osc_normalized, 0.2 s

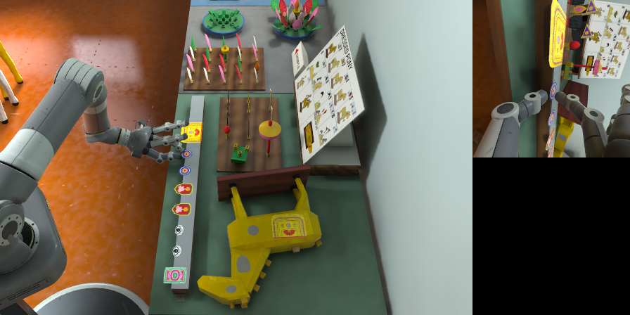R 591 294 47, 78 -47 -41, 35 -21 91, 13, tips 0 -19 176, 30 125 157, 0 17 178, -30 125 157. Base. Camera 279 -698 1266, 31 55 -78, 87 -50 -1

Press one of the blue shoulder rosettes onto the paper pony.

[0.027, -0.017, 0.014, 0.000, 0.000, 0.000, 0.83, 0.000, 0.000, 0.000, 0.000, 0.000, 0.000, 0.000, 0.000, 0.000, 0.000, 0.000, 0.000, 0.000, 0.000, 0.000]
